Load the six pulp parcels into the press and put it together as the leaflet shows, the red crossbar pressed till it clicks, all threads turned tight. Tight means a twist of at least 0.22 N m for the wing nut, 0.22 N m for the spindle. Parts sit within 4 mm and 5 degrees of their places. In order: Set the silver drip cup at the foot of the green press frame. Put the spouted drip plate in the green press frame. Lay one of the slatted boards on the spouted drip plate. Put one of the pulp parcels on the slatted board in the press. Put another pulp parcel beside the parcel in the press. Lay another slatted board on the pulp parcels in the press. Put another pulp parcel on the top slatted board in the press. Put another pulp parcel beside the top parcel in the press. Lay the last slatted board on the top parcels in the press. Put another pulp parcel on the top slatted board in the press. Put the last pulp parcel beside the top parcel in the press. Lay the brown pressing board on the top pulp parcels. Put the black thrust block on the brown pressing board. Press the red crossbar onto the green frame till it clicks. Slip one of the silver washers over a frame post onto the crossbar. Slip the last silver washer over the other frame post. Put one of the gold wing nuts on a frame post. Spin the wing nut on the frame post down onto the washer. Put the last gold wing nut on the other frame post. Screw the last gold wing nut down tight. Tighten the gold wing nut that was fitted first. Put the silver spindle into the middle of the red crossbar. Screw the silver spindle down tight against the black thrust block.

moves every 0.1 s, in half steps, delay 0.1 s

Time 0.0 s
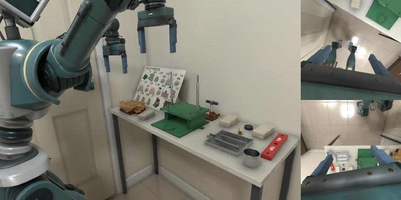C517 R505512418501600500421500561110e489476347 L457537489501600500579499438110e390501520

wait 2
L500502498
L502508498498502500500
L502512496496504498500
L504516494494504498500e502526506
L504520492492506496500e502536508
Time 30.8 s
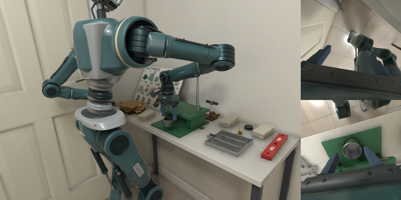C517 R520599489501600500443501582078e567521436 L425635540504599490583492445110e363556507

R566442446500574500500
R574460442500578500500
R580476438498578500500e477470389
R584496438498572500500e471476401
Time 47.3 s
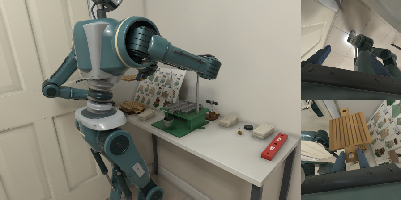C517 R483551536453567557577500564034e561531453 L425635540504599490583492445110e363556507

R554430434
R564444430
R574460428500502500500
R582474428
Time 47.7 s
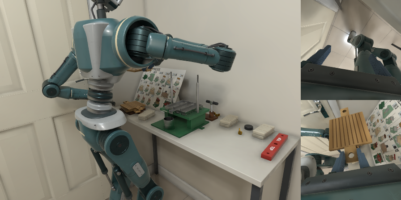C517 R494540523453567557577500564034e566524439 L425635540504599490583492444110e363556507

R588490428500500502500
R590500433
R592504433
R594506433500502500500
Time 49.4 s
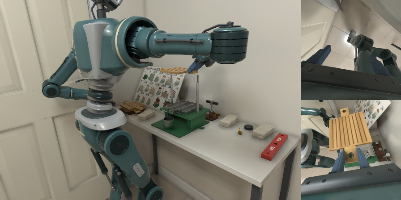C517 R547540483454567558578500563034e549508379 L425635540504599491583492444110e363556507

R535502541
R535502541502498500500e531520545
R527506533
R517514523500498500500
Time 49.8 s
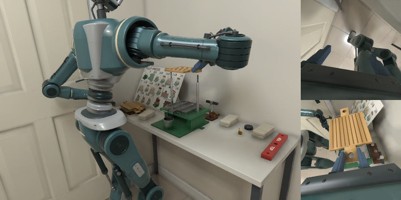C517 R554541491453567557577499564034e555513388 L425635540504599490583492445110e363556507

R508524510
R502530502
R500534498
R500532498
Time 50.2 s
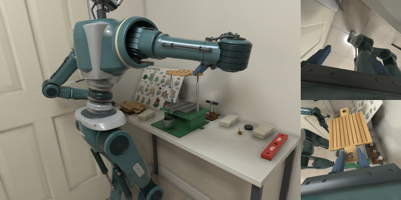C517 R555547493452567557577500564034e557516391 L425635540504599491583492445110e363557507

R500520500
hold
hold
hold
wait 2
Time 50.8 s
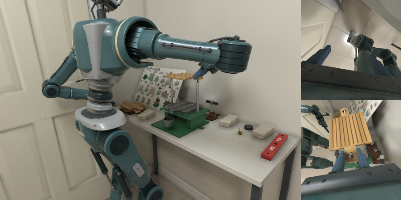C517 R555550493453567557577500564034e557516391 L425635540504599491583492445110e363557507

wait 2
R500516500
R500534500
R498544500
R498548500
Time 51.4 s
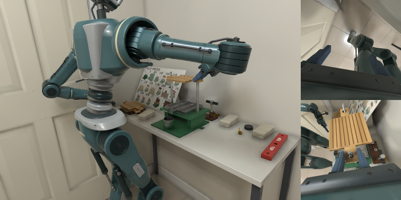C517 R555556493453567557577500564034e556518391 L425635540504599491583492445110e363557507

R498562500
R498578500
R498588500
R498590500
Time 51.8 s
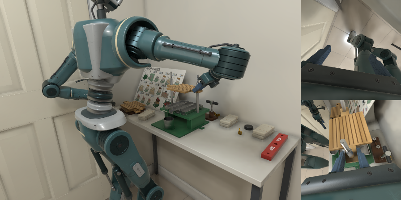C517 R555571493453567557577500564034e556523392 L425635540504599491583492445110e363557507

R498584500
R496576500
R498558500
R498542498
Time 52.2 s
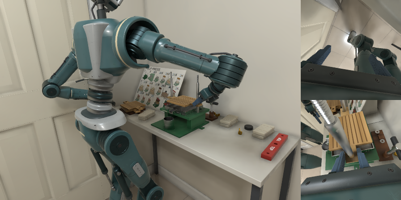C517 R555586493453567557577499564034e556528394 L425635540504599491583492445110e363557507

R498522498
hold
hold
R498502498498500500512
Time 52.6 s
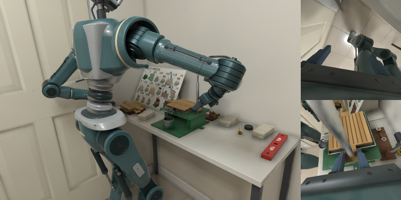C517 R556590493453567558577499564034e555530395 L425635540504599490583492445110e363557507

hold
hold
hold
R502494498
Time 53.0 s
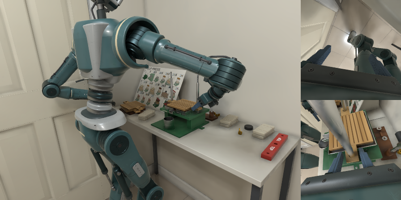C517 R555591493453567557577499564046e555530395 L425635540504599490583492445110e363557507

R512480486
R523462475498500500528
R527438469498504498500
R523420477496508498500
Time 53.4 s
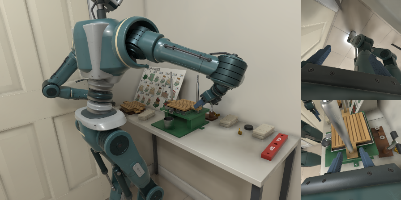C517 R558585489453568557577500564053e555528393 L425635540504599491583492445110e363557507

R502416502490516494500
R481414531486526492500
R467418547484530490500e512470508
R461422549484530492500
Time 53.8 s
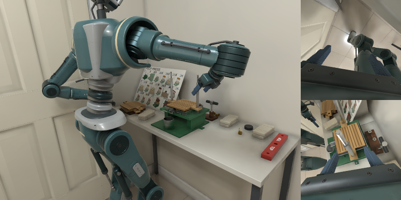C517 R556565493468576557587500550074e555518389 L425635540504599491583492445110e363556507

R455424551484532492500
R449430551482532493500
R442440552480532495500
R436454554480534495500
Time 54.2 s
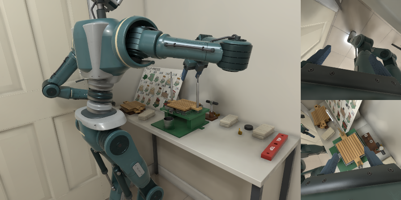C517 R547551502483583553595499531074e560516397 L425635540504599491583492444110e363556507

R426474554480534495500
R419498550482532497500
R417522544482532499500
R419542538480532499500
